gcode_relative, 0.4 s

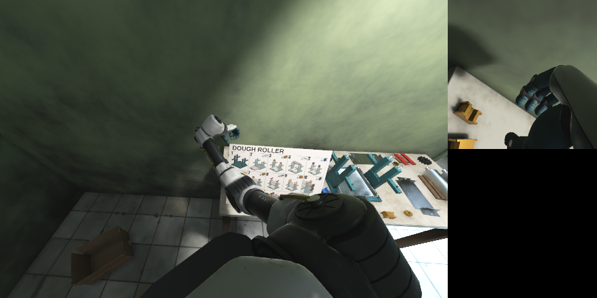R 531 -419 137, -28 -28 -92, 65 -76 3, 38, tips 15 21 124, 21 74 125, 4 74 125, -12 74 121, -27 76 109. Base. Head -34 47. Camera 58 -48 720, 56 -38 -73, -56 -83 0

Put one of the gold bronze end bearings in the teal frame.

G91 G1 X-2.8 Y-6.0 Z-56.1 A-2.3 B1.7 C-3.5 S38.4
